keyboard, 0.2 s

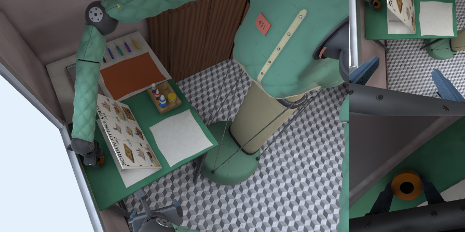R -381 1061 340, 0 100 0, -9 0 100, 55. L -56 699 72, -10 91 39, 97 0 25, 110. Base. Camera 1880, 0 87 48, 100 0 0

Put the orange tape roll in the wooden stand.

R> r26 x10
